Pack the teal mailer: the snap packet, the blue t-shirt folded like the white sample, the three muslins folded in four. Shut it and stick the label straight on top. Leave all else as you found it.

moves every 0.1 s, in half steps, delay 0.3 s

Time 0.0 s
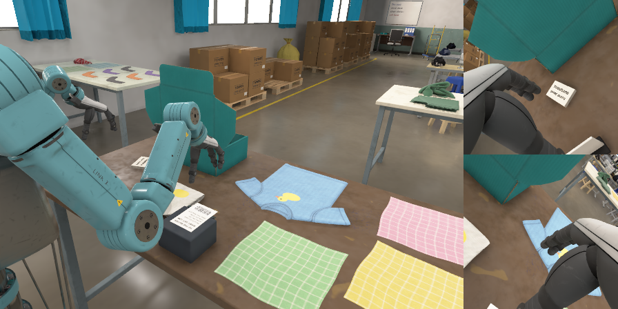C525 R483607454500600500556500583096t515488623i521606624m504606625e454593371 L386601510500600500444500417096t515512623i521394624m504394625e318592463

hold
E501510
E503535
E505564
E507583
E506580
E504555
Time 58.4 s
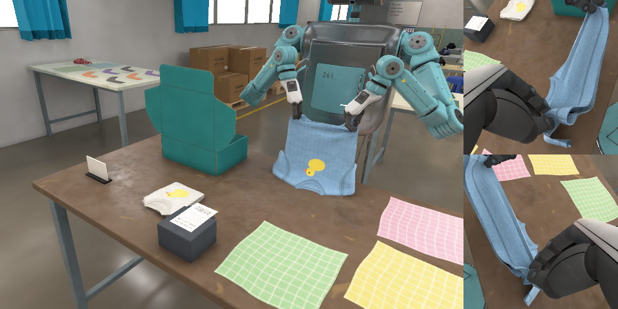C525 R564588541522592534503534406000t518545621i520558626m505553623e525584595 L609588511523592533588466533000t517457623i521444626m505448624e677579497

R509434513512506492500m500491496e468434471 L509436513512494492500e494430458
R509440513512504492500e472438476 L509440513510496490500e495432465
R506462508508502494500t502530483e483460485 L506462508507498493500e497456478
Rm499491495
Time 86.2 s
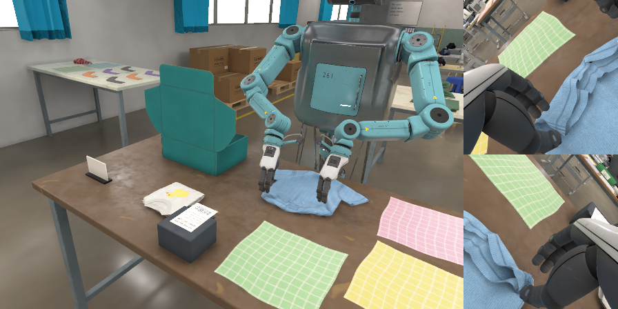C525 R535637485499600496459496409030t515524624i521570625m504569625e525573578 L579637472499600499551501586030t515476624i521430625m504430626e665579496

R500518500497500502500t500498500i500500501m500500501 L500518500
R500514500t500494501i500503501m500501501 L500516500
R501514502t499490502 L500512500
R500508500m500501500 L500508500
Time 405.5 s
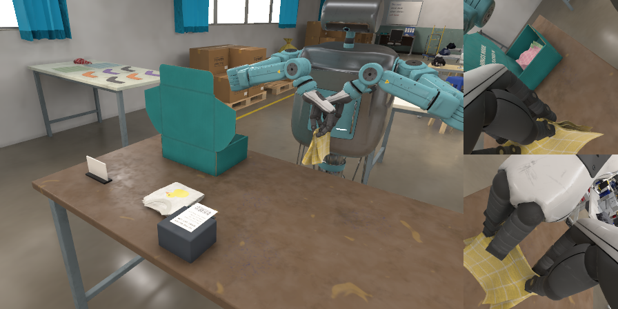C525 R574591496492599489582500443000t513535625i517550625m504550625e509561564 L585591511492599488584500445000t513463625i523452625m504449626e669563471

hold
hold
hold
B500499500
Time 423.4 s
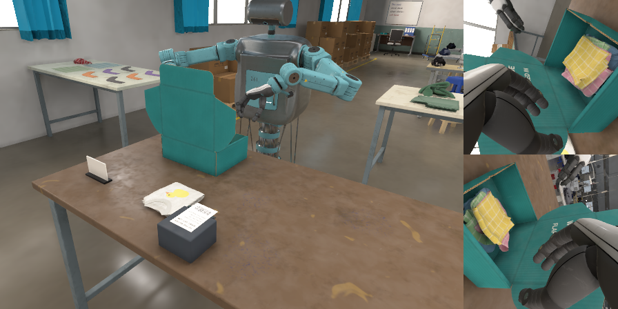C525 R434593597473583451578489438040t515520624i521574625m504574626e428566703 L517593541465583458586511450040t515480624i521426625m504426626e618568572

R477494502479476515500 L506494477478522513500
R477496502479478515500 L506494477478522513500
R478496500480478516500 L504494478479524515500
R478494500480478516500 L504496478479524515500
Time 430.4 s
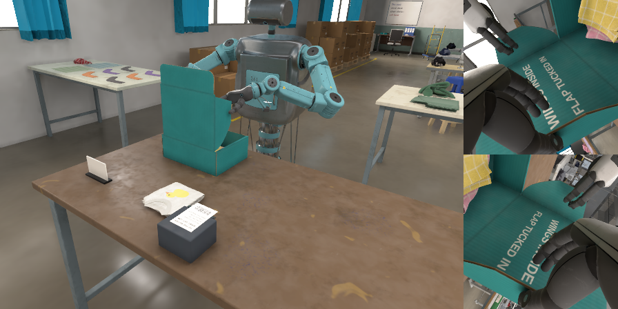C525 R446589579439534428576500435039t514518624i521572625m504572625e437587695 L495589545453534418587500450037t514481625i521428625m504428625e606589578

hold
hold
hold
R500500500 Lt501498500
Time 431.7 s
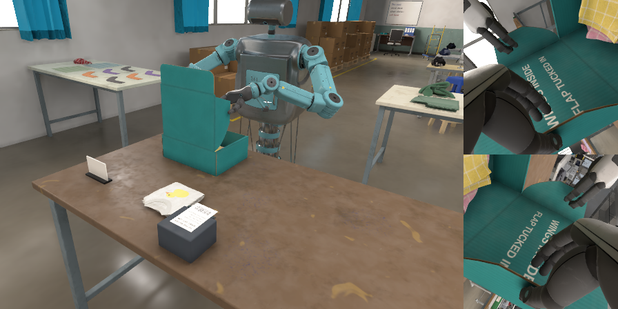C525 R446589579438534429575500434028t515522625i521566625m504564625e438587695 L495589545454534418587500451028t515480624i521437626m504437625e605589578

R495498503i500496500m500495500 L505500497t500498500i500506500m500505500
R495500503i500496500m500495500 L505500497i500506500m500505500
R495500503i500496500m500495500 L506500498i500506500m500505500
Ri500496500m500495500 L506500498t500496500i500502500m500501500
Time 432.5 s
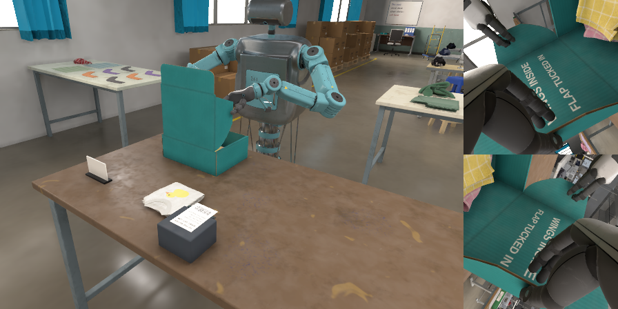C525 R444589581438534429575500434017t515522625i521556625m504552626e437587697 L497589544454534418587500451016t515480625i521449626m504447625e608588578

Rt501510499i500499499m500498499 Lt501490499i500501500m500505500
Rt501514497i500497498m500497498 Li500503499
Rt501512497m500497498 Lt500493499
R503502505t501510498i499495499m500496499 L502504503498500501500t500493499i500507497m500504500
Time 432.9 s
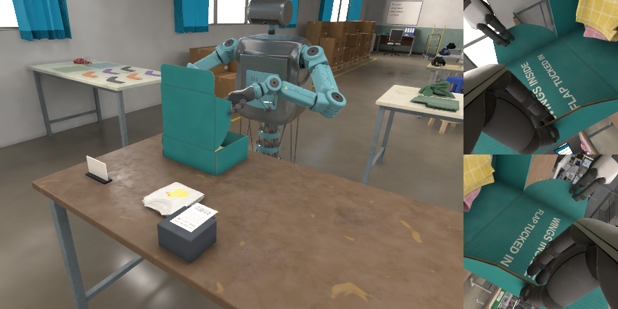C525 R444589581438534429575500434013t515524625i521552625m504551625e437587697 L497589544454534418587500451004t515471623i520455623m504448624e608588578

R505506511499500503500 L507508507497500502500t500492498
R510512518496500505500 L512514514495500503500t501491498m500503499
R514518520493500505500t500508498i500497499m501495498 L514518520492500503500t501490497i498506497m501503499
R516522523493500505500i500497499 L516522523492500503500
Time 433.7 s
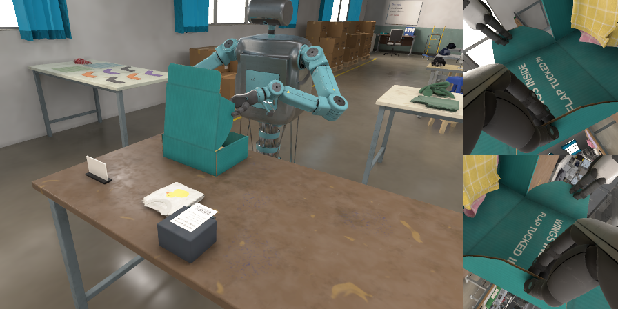C525 R447593586437528428576500435000t515532624i520547624m504547624e438591702 L501593548453528416587500451000t515469624i520456623m505454624e612593581

R514534520492502506500 L514534520493500505500
R510526515 L510526515493500505500
R505514507498500501500 L505514507
hold
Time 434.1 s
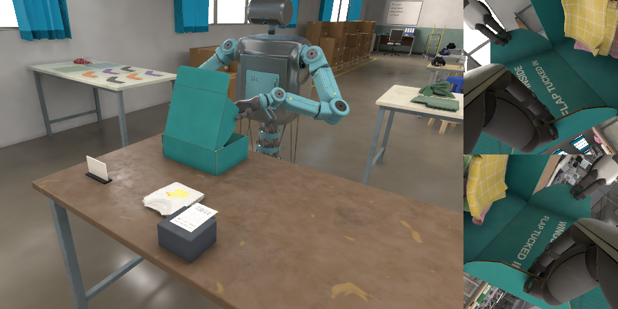C525 R451599591436521426576500435000t515532624i520547623m504546625e442597708 L504599553452521415587500451000t515469624i520456623m505455624e617599587

hold
R502502496 L494502502t503489498
R507502493 L491500504
R508500490 L491500504
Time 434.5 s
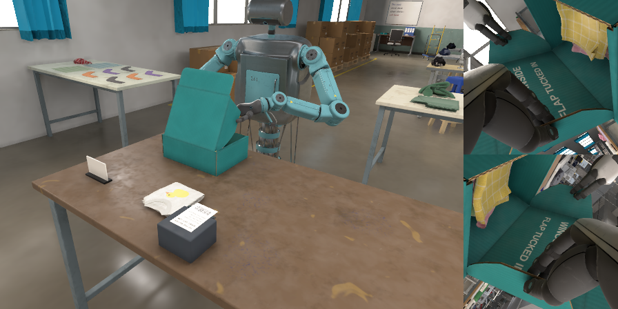C525 R452601592436519426576500435000t515532624i520547623m504546625e445601711 L505601554452518414587500451000t515469624i520456623m505455624e619602591

R507502493 L491502504
R506510501498498501500 L499510506498502501500
R504522509497496502500 L506520508497504502500
R506528513496498505500 L510528510495502503500
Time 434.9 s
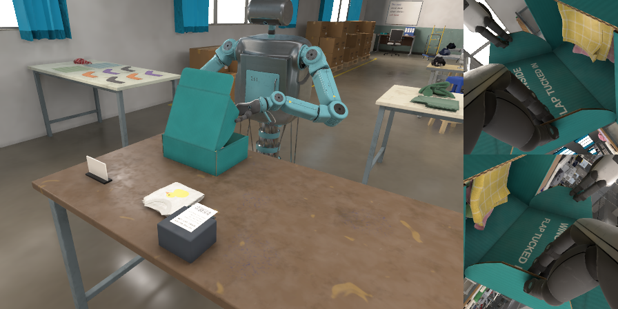C525 R453601591436519426576500434000t515532624i520547623m504546625e445601710 L504601555452518414587500451000t515469624i520456623m505455624e617603591

R506532513495500506500 L510532510492500503500
R507534510493500505500 L507534510492500503500m499501500
R507532510493500505500 L507532510493500505500
R506530508493500505500 L506530508493500505500
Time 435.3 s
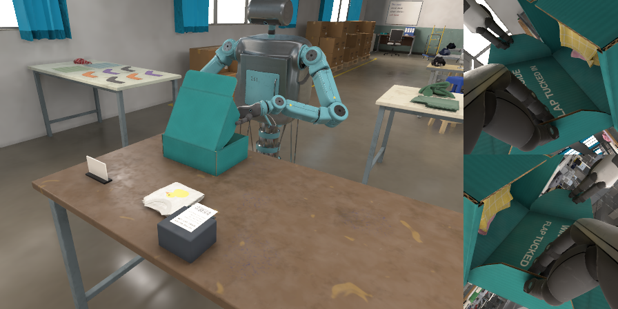C525 R454605593436515424577500436000t515532624i520547624m504546625e447603712 L505605558451515414587500450000t515469625i520455623m505455624e619605594

R505528507493500505500 L505528507495500503500
R503526505495500503500t502510497i500499500m501496498 L502524506495500503500
R502522503497500502500 L501522504
L501512502498500501500
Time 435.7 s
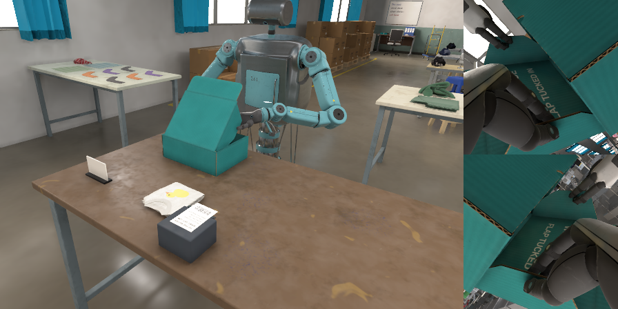C525 R456611595436509424577500436000t515532624i520547624m504546625e454609717 L506611559450509414587500450000t515469625i520455623m504455625e621610601

L500504500
R499502498
hold
R499502498500500500500t502507498m500497498
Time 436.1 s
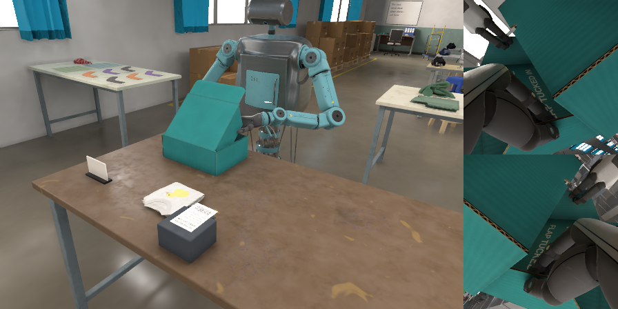C525 R456614596436507424577500436000t515533624i520548624m505546625e458612719 L507614560450506414587500450000t516469625i520455623m504455625e621613606

Rt501502500i500499500m500499500
Rt500499500i500501500m500501500
Rt500499500i500502500m500502500
Rt500499500i500503500m500502500
Rt500499499i500504500m500503500
Rt500495499i500508500m500508500
Rt501489499i500516501m500517500
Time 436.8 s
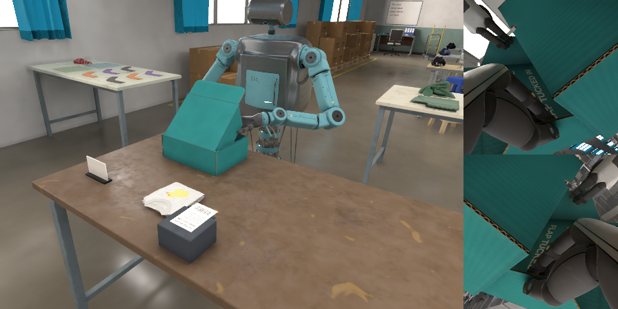C525 R456615596436507424577500436002t515530624i520548624m505547625e458612719 L507614560450506414587500450000t516469625i520455623m504455625e621613606

Rt501487500i500517501m500514500
Rt501490500m499514501
Rt500498501
Rt500504500i501502500
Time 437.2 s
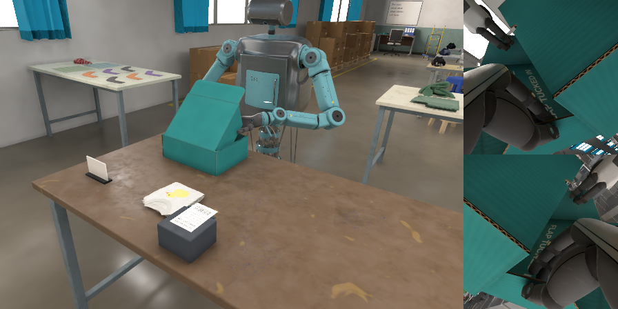C525 R456615595436507424577500436017t515524624i520557624m505555625e458612718 L507614560450506414587500450000t516469625i520455623m504455625e621613606

R502498503t500507501m500502500
R512492521505496497500t500507500
R520486540510490493500
R525484546513488491500
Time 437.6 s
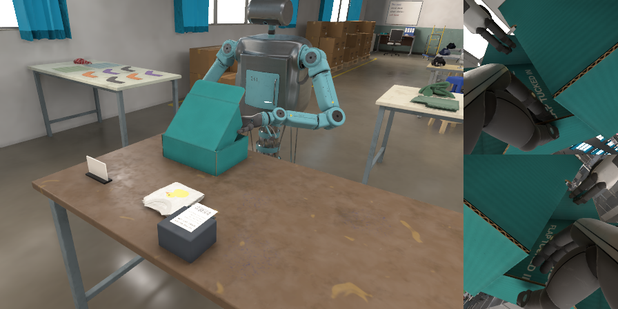C525 R456615595436507424577500436037t515517624i521569625m504569626e458612718 L507614560450506414587500450000t516469625i520455623m504455625e621613606

R526482545513490491500t500503500i500499500m500497500
R523468537515494487500t500508500i500493500m500491500
R516452530520496484500t500512500i500489500m500488500
R514448527525498483500t500511500i500489500m500494500
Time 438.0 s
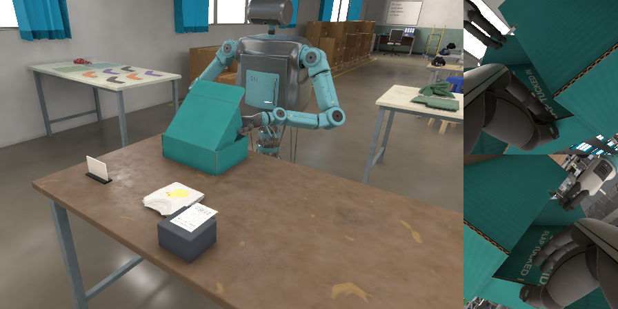C525 R460612602441514421580500440031t515523624i521569625m504569625e452606724 L507614560450506414587500450000t516469625i520455623m504455625e621613606

R514448527525500483500t500504500i500495500m500495500 Lt501489497m501500500
R514446527525500483500i499500500m500499500
R514446527525500483500t500503499i499498499m500496499
R513446525525500483500t500502500i500499500m500499500
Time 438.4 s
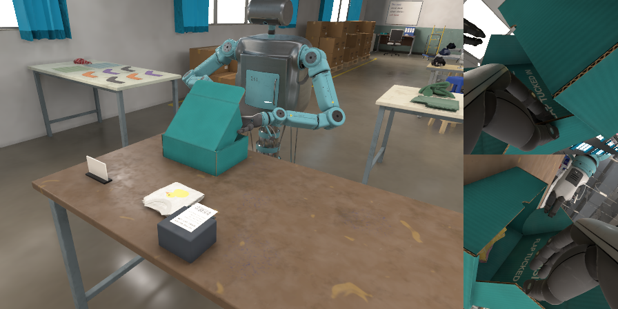C525 R465604609445531422582500443011t516534625i521560625m504559626e442595725 L507614560450506414587500450000t516469625i520455623m504455625e621613606

R514446520525500483500t500502499m500499499
R520446501525500480500t500505498i500497499m500498499
R526444482527500479500t499500500i500499500m500501500
R530444469530500479500m500501501
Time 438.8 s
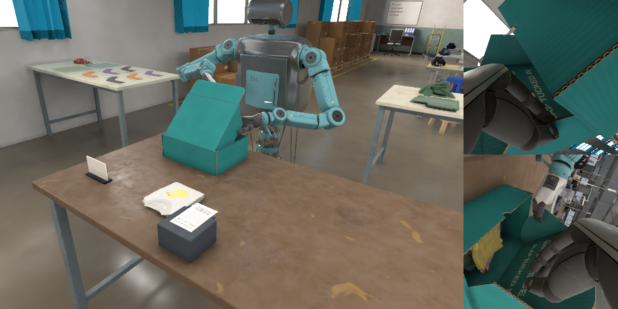C525 R468594616450551430582500442005t516536624i521557625m504557625e434584721 L507614560450506414587500450000t515469624i520455624m505454625e621613606

R529444468530500479500i500501501
R529444468530500479500
R529444468530500479500
R529444468530500479500
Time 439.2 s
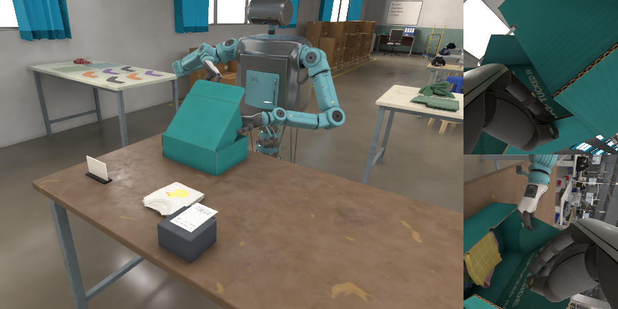C525 R473582614459570442582500442004t515538624i521556625m504557625e431577704 L507614560450506414587500450000t515469624i520455624m505454625e621613606

R525448470527500479500
R516466481515500487500
hold
R500500500500500500500
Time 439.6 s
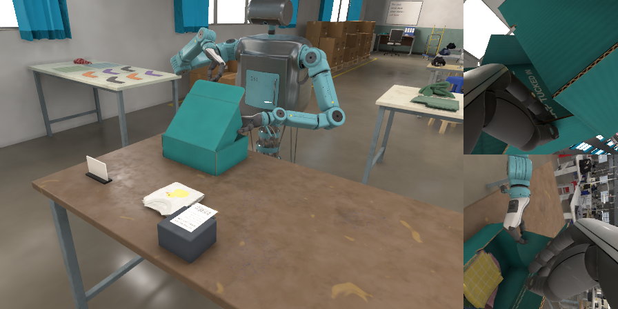C525 R480571608471586459582500442005t515537624i521557625m504557626e434568683 L507614560450506414587500450000t515469624i520455624m505454625e621613606

hold
R500500493502500499500
R503500466510500493500
R508498438520500486500
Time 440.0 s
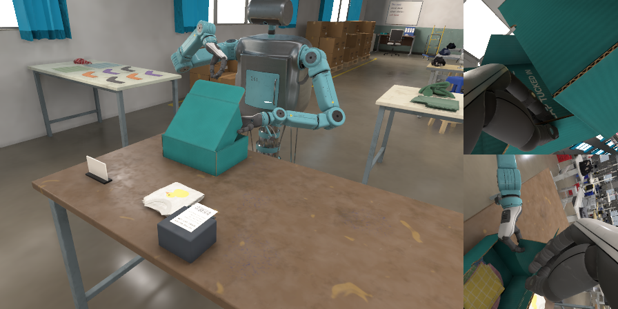C525 R482567606476591466582500442005t515537624i521556625m504557626e435564677 L507614560450506414587500450000t515469624i520455624m505454625e621613606

R510496423525500483500
R510498423525500483500
R503510437523500484500
R497524453523500484500
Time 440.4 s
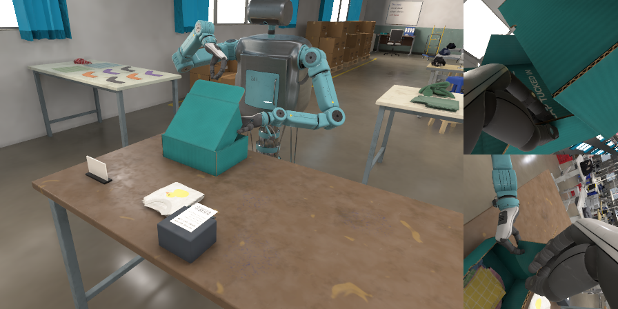C525 R483567599481594473582500442005t515537624i521556625m504557626e439562671 L507614560450506414587500450000t515469624i520455624m505454625e621613606

R494528460522500482500
R496530466517502486500
R506532491503502498500 Lt503489497i500506498
R514532517487500509500
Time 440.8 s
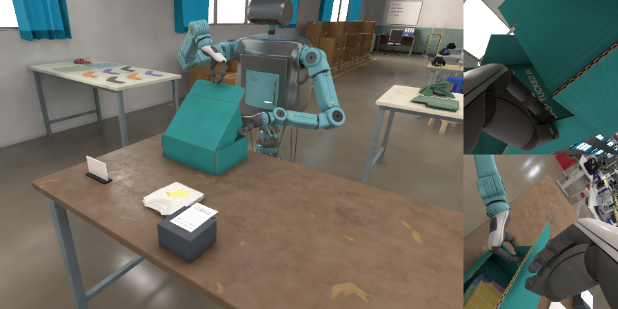C525 R485569586493599491582501443005t515537624i521556625m504557626e448558659 L507614560450506414587500450000t515469624i520455624m505454625e621613606

R514526524479500515500
R514522520479500515500i500501500e474522533
R513522515479500515500e478518528
R510522515479500515500i501503501
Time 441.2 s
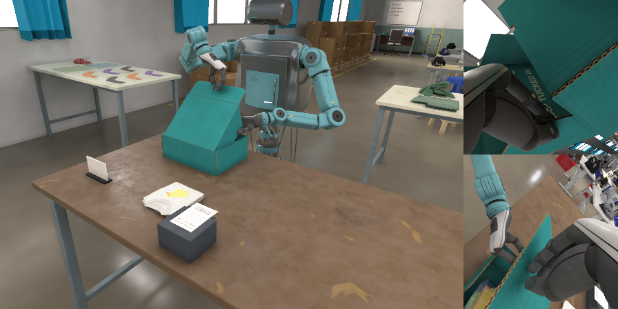C525 R486575584496600494582500443005t515537624i521556625m504557626e449561658 L507615560450507414587500450000t516469624i521455624m505454625e621613606

R507524514480500514500i501504501
R505526511480500516500i501505501 Lt500489497i499505498m500502499
R506528508480500516500
R506530508479500515500i501505502
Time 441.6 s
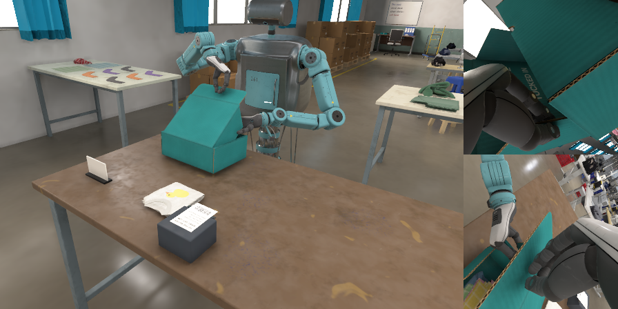C525 R488579587485596478582500443004t515536624i521554624m504557626e445566664 L507615560450507414587500450000t517469625i521456623m505454625e621613606

R503530508480500514500
R502530506481500515500
R501530502480500516500i500506502
R500532500479500515500 Lt498489497
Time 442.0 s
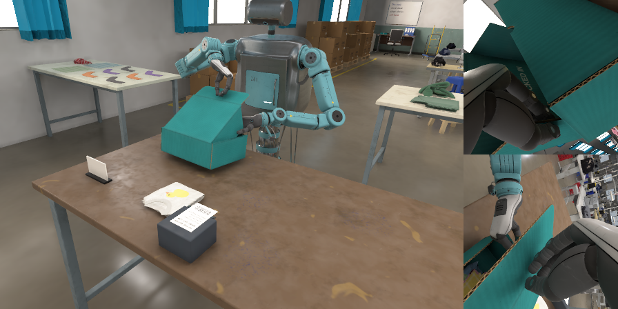C525 R489583588475589463582499443005t515536624i521555624m504557626e442571669 L507615560450506414587500450000t518469625i521455624m505454625e621613606

R499534498479500515500i500507502
R497534499480500516500
R498532497481500515500i501507502
R497530495483500514500i501507502
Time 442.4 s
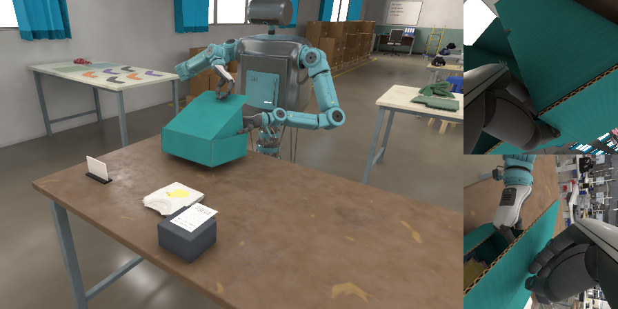C525 R489587588466579450582499443005t515536624i521555625m504557626e441576673 L507615560450506414587500450000t518469625i521455624m505453625e621613606

R498522497490500510500
hold
Ri502507503
R499510498500500500500
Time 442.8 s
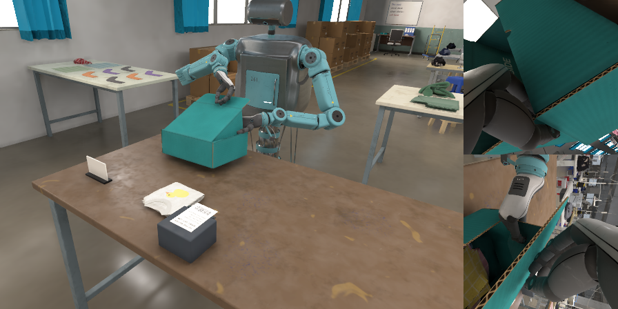C525 R488592587458567439582500443005t515536624i521556625m504557626e441581678 L507615560450506414587500450000t517469625i521456624m505453625e621613606

hold
R500508500i502508502
hold
Ri501509502
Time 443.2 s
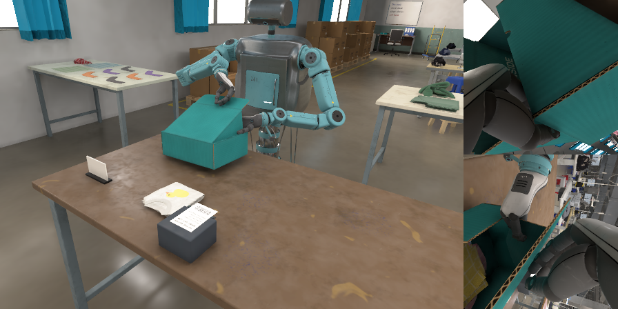C525 R488592587457565437582500443005t515536624i521556626m504557626e441582678 L507615560450506414587500450000t517469625i521456624m505453625e621613606

Ri501509502
Lt498489497i500504499m500504498
hold
R502498496511500495500
R503486493519500489500
R504476492523500484500i501508501
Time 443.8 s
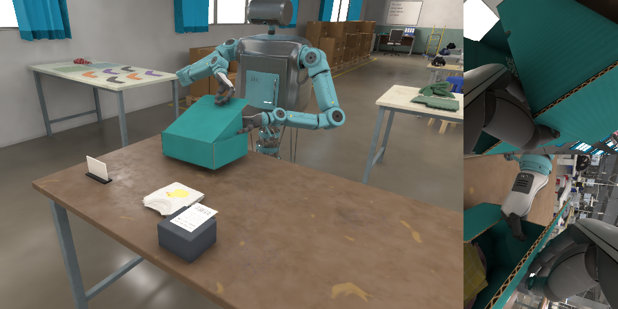C525 R488592587457565437582499443005t515536624i521556626m504557626e441582679 L507615560450506414587500450000t517469625i521456624m504453625e621613606

R504472495525500483500
R504472495525500483500i500503500
R503472493525502483500i500501500
R503472493525500483500i500497499
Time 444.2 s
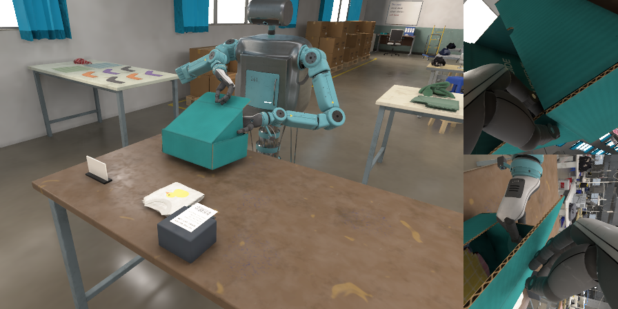C525 R489589586463576446582500443008t515536624i522562627m504557626e441578675 L507614560450506414587500450000t517469625i521456623m504454625e621613606

R503472493523500484500i500496499
R508474490523500484500i500495499 L500498500
R514476485523500484500 L499496498
R516480481525500483500i499497500 L499496498
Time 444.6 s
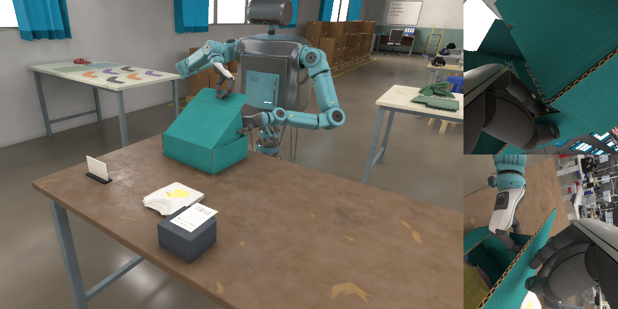C525 R490584586473588461582500443008t515536624i522562626m504557626e443572668 L507614560450506414587500450000t516469625i521456623m504454625e621613606

R515482480525500483500 L499494498
R513480481523500484500 L499494498
R515480483522502482500 L499494498
R516480481522502482500 L500494500
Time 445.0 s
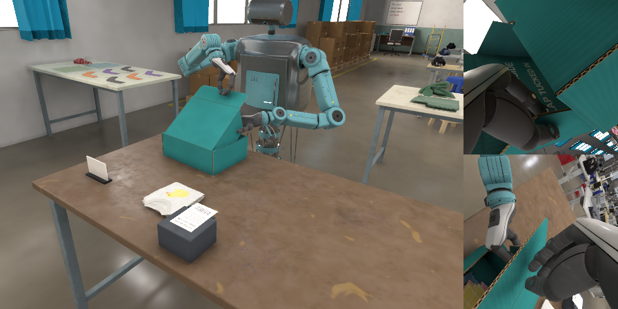C525 R493580583484596478582500443006t515536624i521558626m504557626e447566661 L506614560450507414587500450000t516469625i521456623m504454625e621613605

R515482483523500484500 L500492500
R511488488516500489500
L499498498
hold
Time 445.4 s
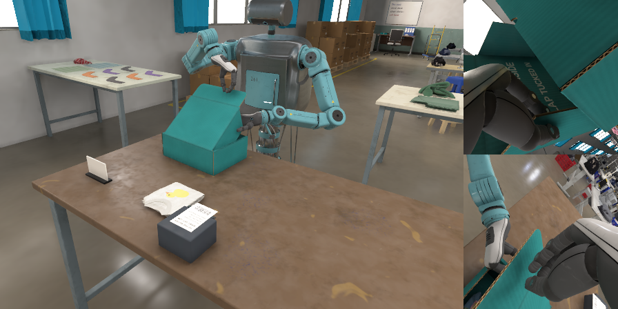C525 R497575580497600495582500442006t515536624i521557626m504557626e454561654 L506612560450507414587500450000t516469625i521456623m504454625e621612604

hold
hold
hold
hold
